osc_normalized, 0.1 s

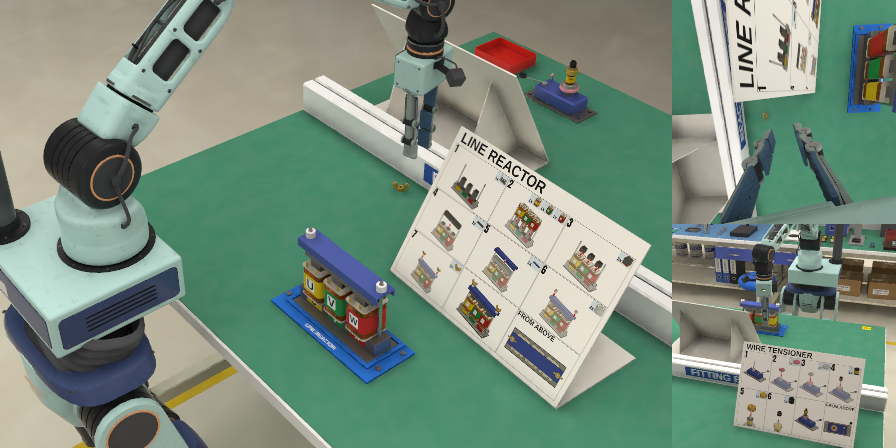R 622 -75 219, -1 0 -100, -98 -21 1, 34. Base. Camera -452 -1120 1165, 51 61 -61, 77 -64 0

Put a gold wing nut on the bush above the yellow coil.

[0.102, 0.025, -0.129, 0.001, 0.002, -0.026, 0.50, 0.000, 0.000, 0.000]
